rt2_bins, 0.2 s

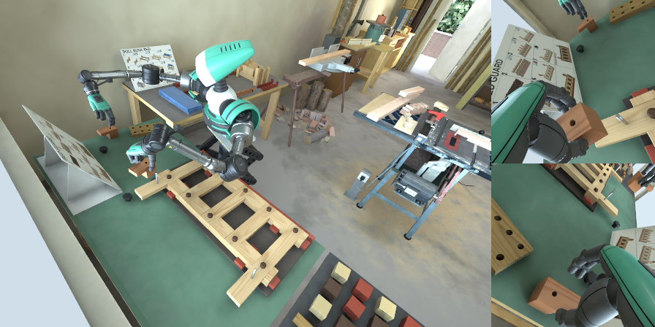R 608 -226 103, 1 0 -100, -27 96 0, 54, tips 15 12 125, 23 82 126, 7 82 125, -10 40 66, -22 39 59. L 559 288 200, 1 0 -100, -40 92 -1, 38, tips 15 -22 124, 24 -75 125, 6 -75 125, -10 -43 56, -22 -42 50. Base. Camera 703 1003 849, -51 -57 -65, -82 55 16

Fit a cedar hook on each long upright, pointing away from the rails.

0 129 128 119 128 128 128 110 128 128 128 128 128 128 128 128 128 128 128 128 128 128 128 128 128 128 128 128 128 193 128 128 128 128 128 128 128 128 128 128 128 128 128 128 128 128 128 128
